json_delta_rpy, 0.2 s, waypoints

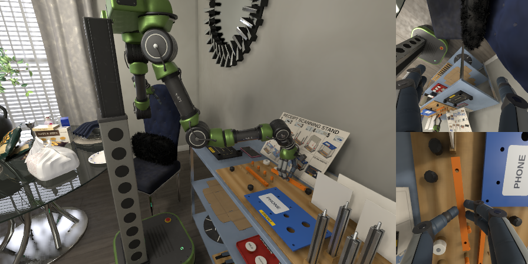R 549 -504 79, -7 -14 -99, -100 4 6, 8, tips 0 -14 145, 12 11 147, -12 11 147. L 242 561 254, 16 -29 -94, 88 48 0, 126, tips 0 75 145, 12 -74 147, -12 -74 147. Base. Camera -163 -995 582, 43 83 -34, 89 -46 -2

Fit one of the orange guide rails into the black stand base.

{"right": {"position": {"x": 3.7, "y": 61.3, "z": 14.7}, "rotation": {"roll": 0.3, "pitch": 0.1, "yaw": 20.2}, "grip": 0.00, "thumb": {"thumb_x": 0.0, "thumb_y": 25.4, "thumb_z": -13.3}, "index": {"index_x": 0.0, "index_y": -19.1, "index_z": -9.1}, "middle": {"middle_x": 0.0, "middle_y": -19.1, "middle_z": -9.2}}, "left": {"position": {"x": 0.0, "y": 0.2, "z": -0.1}}, "base": {"forward": 0.0, "left": 0.1, "turn_left": 0.0}}
